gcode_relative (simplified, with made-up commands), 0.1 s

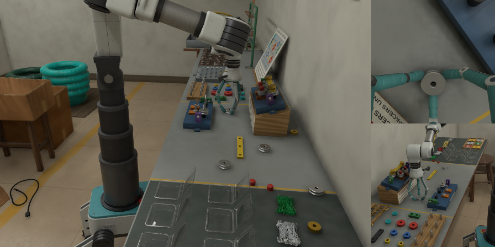R 511 66 12, 0 0 -100, -8 100 0, 34, tips 0 -23 198, 20 11 199, -21 12 199. Base. Camera 102 -1157 544, 15 89 -42, 99 -16 0

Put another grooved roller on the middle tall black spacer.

G91 G1 X0.0 Y0.0 Z0.0 A0.0 B0.0 C0.0 S19.4
